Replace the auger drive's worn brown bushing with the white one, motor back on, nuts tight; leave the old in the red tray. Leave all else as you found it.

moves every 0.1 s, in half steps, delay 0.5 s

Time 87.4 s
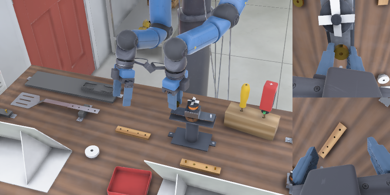C539 R463721514484593466456524587094e504695602 L513712495500600500436500423027e563659557

L538516570501532498500
L542524574501534498500
L544528571501534498500
L544534566501534498500
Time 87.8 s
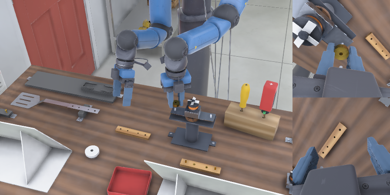C539 R463721514484593466456524587094e504695602 L514712496500600500402500481027e564662559

L544540562500534500500
L543546559500534500500
L544550555503534499500
L539556550503534499500
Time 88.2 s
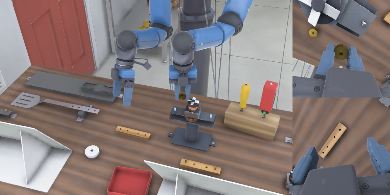C539 R463721514484593466456524587094e504695602 L521716510500600500400500505027e572675570

L536562544500534500500
L530566534500532500500
L524566524500530500500
L514556512500524500500
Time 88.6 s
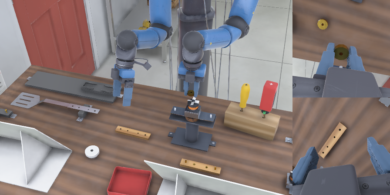C539 R463721514484593466456524587094e504695602 L531724524500600499405500531027e582686583

L506544506500516500500
L502534501
L502526501500502500515
L500514500
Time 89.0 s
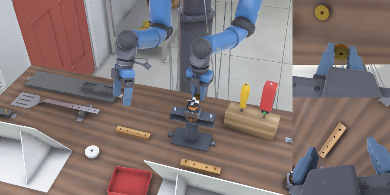C539 R463721514484593466456524587094e504695602 L539738534500600500416500554027e591691593

hold
hold
hold
hold
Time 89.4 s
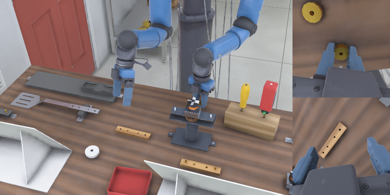C539 R463721514484593466456524587094e504695602 L541749535500600501424500565027e593692596

hold
hold
L502476501497500501500
L499450497495498502526
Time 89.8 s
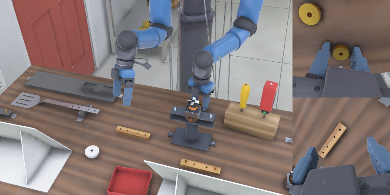C539 R463721514484593466456524587094e504695602 L541750535500600500424500565042e593692596

L495426484489490503500
L492410469483484507500
L488408451480482508500
L483414437479482509500
L480420426481482510500
L479424419480482512500
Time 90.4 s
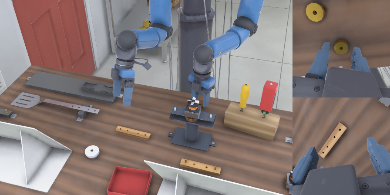C539 R463721514484593466456524587094e504695602 L541743535499600497423501564042e593693597

L478430414478482511500
L478438414480482512500
L479450416482484513500
L481464424483486511500
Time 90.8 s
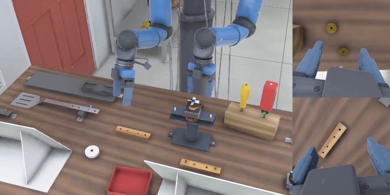C539 R463721514484593466456524587094e504695602 L538724523493598482415504552068e591691593

L485486442486490509500
L488502462492494507500
L493504483
hold
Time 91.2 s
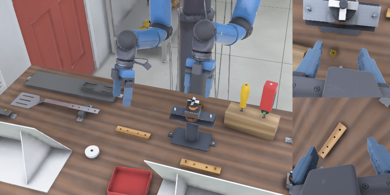C539 R463721514484593466456524587094e504695602 L533709504488594467408502540068e585687583

hold
hold
hold
L498512495
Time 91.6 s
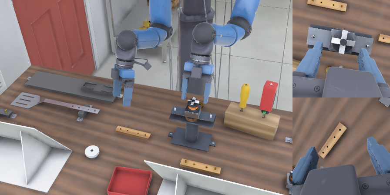C539 R463721514484593466456524587094e504695602 L530707493485590459406500533068e582684578

L498524487498500499500
L497530485
L494532486
L495528488
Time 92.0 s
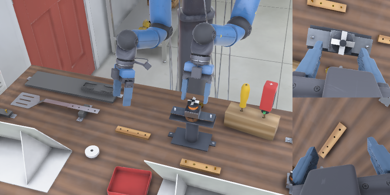C539 R463721514484593466456524587094e504695602 L530707493485590458406500533068e582684578

L497520489
L498510495
hold
hold
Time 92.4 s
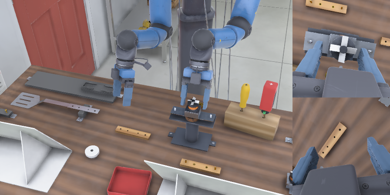C539 R463721514484593466456524587094e504695602 L529712490485589458406500533068e582684577

L500498500500500500462
hold
hold
hold
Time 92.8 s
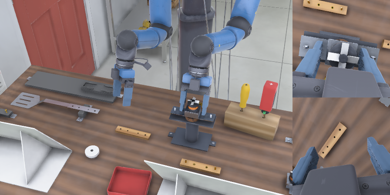C539 R463721514484593466456524587094e504695602 L528716488485589458406500533068e582683577

hold
hold
hold
hold
R520494492501488503474 L502482501
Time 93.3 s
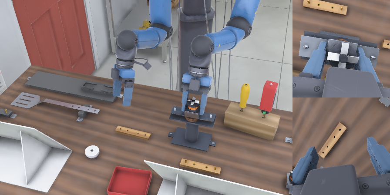C539 R463721514484593466456524587094e504695602 L528716488485589458406500533050e582683576

R540490485503476504500 L502466501
R551488480503470504500 L501454498
R558486481502466505500 L505450498498498499500
R560484480502464505500 L523438487498494499500
R560486477502466505500 L540430476500490500500
R558486476500466504500 L553424464500488500500
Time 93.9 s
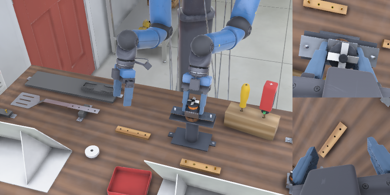C539 R464721514484593466453523585094e504695602 L528715489485590458406500533050e582683576

R560488477500464504500 L559424461500486500500
R560486477500464504500 L561422458500486500500
R560486477500466504500 L560424459500486500500
R559486479499466506500 L555430464498488499500
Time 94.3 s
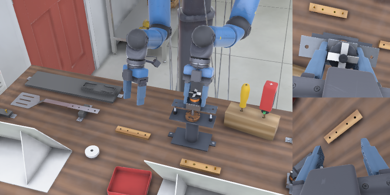C539 R476718509489593464432519571068e502695600 L530704487487589457405501532050e580681574

R559488479499464506500 L548438469497490501500
R559488479499464506500 L536454478497492501500
R559488479497466505500 L524468485500494500500
R559488479497466505500 L511482492
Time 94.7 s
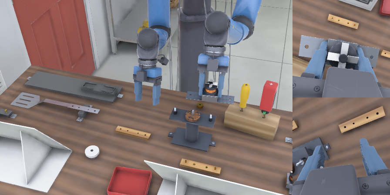C539 R489715503495593463415516551068e502695597 L542688479491590457402501522050e581676565

R559488479496466507500 L503492499
R560488477496466507500
R560490477494464506500
R559492479494464506500
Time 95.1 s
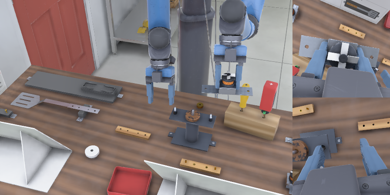C539 R502712498500592462404511526068e502695592 L553676472494589455401500514050e583671557

R558494481494468506500
R548498482495474504500
R533504488498480504500
R516504495499488502500
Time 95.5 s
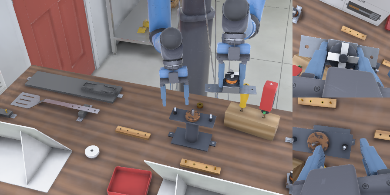C539 R515710493505592460400506501068e503695586 L554674470495590456401500513050e583669555

hold
R499498502498500499500
hold
R501500503
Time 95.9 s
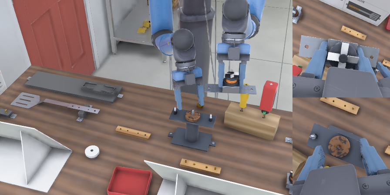C539 R527709488511591459403501476068e505694581 L554674470495590456401500513050e583669555

R501512503
R499526502
R498534504
R498536504
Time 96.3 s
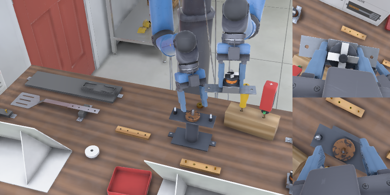C539 R529710487512590459404500471068e506694580 L554674470495590456401500513050e583669555

R499530502
R499522502
R499510502
hold
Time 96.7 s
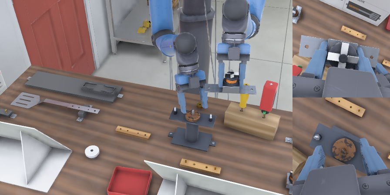C539 R529713487512590459404500471068e505694582 L554674470494590456401500513050e583669555

hold
R499500502500500500476
hold
hold
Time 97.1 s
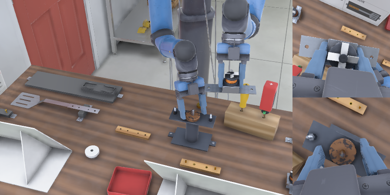C539 R529720488512590459404500471068e505695585 L554674470495590456401500513050e583669555

hold
hold
hold
hold
hold
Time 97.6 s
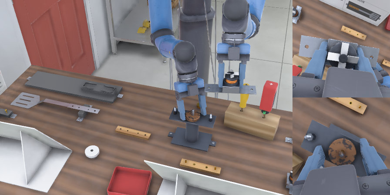C539 R529720488512590459404500471061e505695585 L554674470495590456401500513050e583669555

hold
hold
R501496503
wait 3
R499478502
R499454502
R501442503
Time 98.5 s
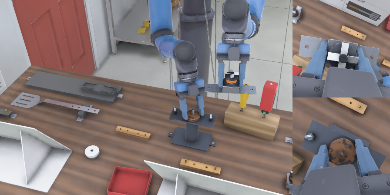C539 R529720488512590459404500471051e505695585 L554674470495590456401500513050e583669555

R498442499
R481460485498504499500
R460482468496508500500
R441510449496512500500
R428526435496516500500
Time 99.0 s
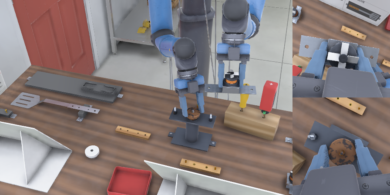C539 R529715488512590459404500471051e505694583 L554674470495590456401500513050e583669555

R424536430496516500500
R424536430495516502500
R425536431496516500500
R425534431497518501500
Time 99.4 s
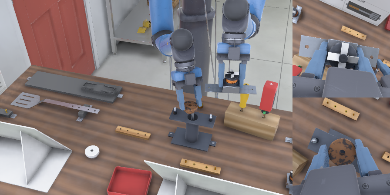C539 R525707484511590457403500474051e505693578 L554674470494590456401500513050e583669555

R424532430499518502500
R424532430500518500500
R424532430502518501500
R425532433502516501500
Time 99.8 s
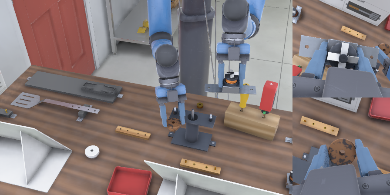C539 R509714469507588454401500485051e503692571 L554674470495590456401500513050e583669555

R431530439503514499500
R439528448504514500500
R456522463504512502500
R473518479502508501500
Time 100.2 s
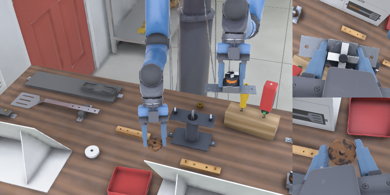C539 R492722454501588453400500498051e498687559 L554674470494590456401500513050e583669555

R487510491
hold
R501496503
hold
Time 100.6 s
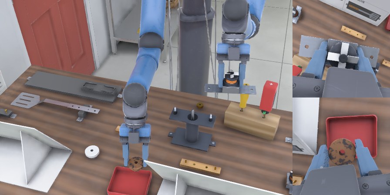C539 R477729440496590456400500510051e493678545 L554674470495590456401500513050e583669555

R501502503
R500520500
R500538500
R500542500
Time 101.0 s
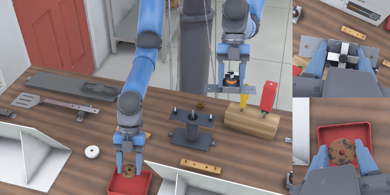C539 R473732437494590457401500513051e491675541 L554674470495590456401500513050e583669555

R501540503
R501532503
R501524503498500499513
R501512503
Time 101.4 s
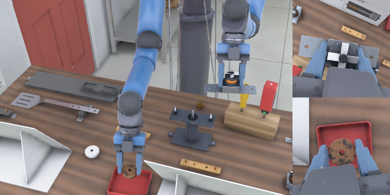C539 R473734437494590458401500513051e491675541 L554674470495590456401500513050e583669555

hold
hold
R500498500
hold
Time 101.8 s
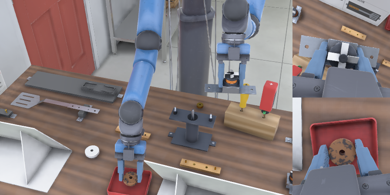C539 R473743437494590458401500513051e491674539 L554674470495590456401500513050e583669555

hold
hold
R499474502
R497450505500502500506
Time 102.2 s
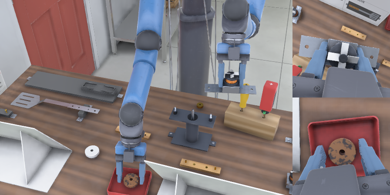C539 R473745437494590457401500513064e491674539 L554674470495590456401500513050e583669555

R481444524503514499500
R462450546505526498500
R448462561504534497500
R440476570503536499500
R437488576503538499500
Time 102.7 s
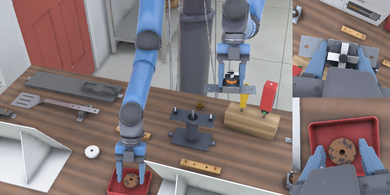C539 R473743437494590457401500513064e491674540 L554674470495590456401500513050e583669555

R437492576503538499500
R436498575502538501500
R437502573501538503500
R440506570499536502500
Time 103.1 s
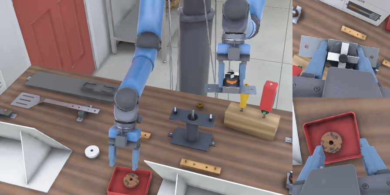C539 R466732445489591460404501530070e490679547 L554674470494590456401500513050e583669555

R446512564499532502500
R461518547499526502500
R478520529499518502500
R489512512
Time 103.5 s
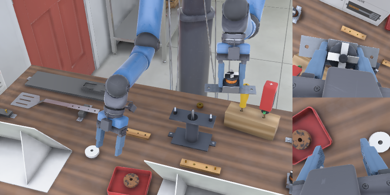C539 R452730462478592466416501555070e489685557 L554674470494590456401500513050e583669555

hold
hold
hold
R493512496
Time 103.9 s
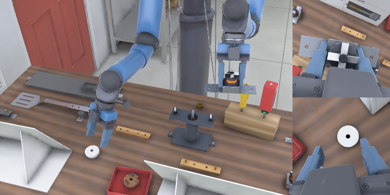C539 R441733475470591472432500573070e489689565 L554674470494590456401500513050e583669555

R486528493500502500500
R481536490
R480536487500500500500
R483532489
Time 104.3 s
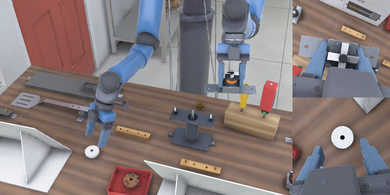C539 R440735476468591473435500576070e489689566 L554674470495590456401500513050e583669555

R489522492
R493510496
hold
hold
